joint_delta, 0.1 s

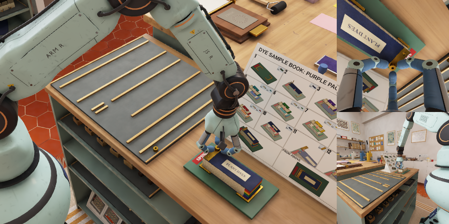R joints 30 43 98 5 34 -132, 442 -267 58, 0 0 -100, -14 99 0, 22, tips 0 -19 133, 16 10 132, -16 9 132. Torso joints 303. Base. Camera -174 -639 880, 53 48 -70, 70 -72 3

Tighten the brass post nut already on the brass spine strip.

R500501500502498242499i500500500m500500500 B500500500
